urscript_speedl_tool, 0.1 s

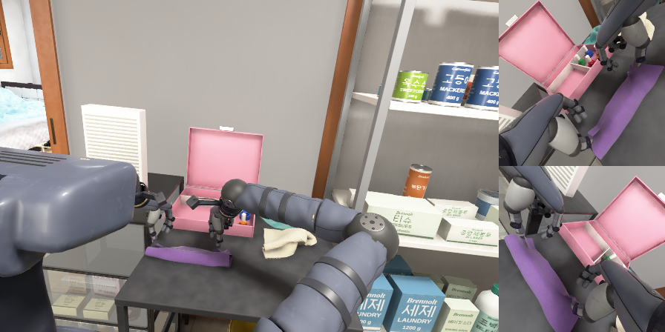R -53 483 708, 0 100 0, -31 0 95, 32, tips 15 24 125, 23 70 126, 6 70 125, -10 40 67, -21 39 60. L -223 482 713, 0 100 0, -44 0 -90, 32, tips 15 -23 125, 23 -70 126, 6 -70 125, -10 -40 66, -21 -39 60. Base. Camera 545, 3 33 94, 100 -9 0

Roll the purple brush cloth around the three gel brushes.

speedl(in_tool([-0.002, -0.002, 0.039, 0.00, 0.00, 0.00]), a=5) # right
rq_move(172) # right
set_thumb([0.000, 0.000, 0.000]) # right
set_index([0.000, 0.000, 0.000]) # right
set_middle([0.000, 0.000, 0.000]) # right
set_ring([0.000, 0.000, 0.000]) # right
set_little([0.000, 0.000, 0.000]) # right
speedl(in_tool([-0.003, -0.003, 0.055, 0.00, 0.00, 0.00]), a=5) # left
rq_move(171) # left
set_thumb([0.000, 0.000, 0.000]) # left
set_index([0.000, 0.000, 0.000]) # left
set_middle([0.000, 0.000, 0.000]) # left
set_ring([0.000, 0.000, 0.000]) # left
set_little([0.000, 0.000, 0.000]) # left
set_base([0.000, 0.000, 0.00])
